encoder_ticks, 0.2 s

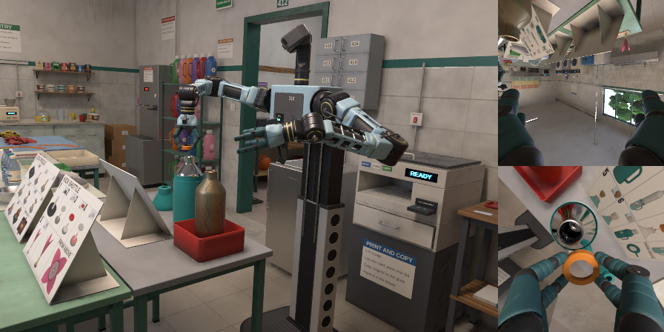R joints 111 54 -111 106 -80 83 -99, 465 -231 349, 0 -1 -100, 85 -52 0, 35, tips 19 -25 131, 19 26 131, -19 26 131, -19 -26 131. L joints -17 62 23 117 109 -38 -132, 523 302 438, 75 -62 -25, 63 77 -1, 112, tips 18 86 119, 19 -87 118, -19 -87 119, -19 86 119. Torso joints 861. Base. Camera 1124 1301 590, -53 -83 -19, -85 53 5
3309,2660,781,3255,1142,2990,920,35,19,-25,131,19,26,131,-19,26,131,-19,-26,131,1857,2751,2306,3375,3290,1611,549,112,18,86,119,19,-87,118,-19,-87,119,-19,86,119,861,0,0,2048

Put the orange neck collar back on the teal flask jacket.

3319,2624,807,3254,1166,3006,916,21,19,-16,128,19,10,126,-19,10,126,-19,-11,126,1856,2751,2307,3376,3290,1611,550,112,18,87,118,19,-88,118,-19,-87,119,-19,87,118,861,0,0,2048
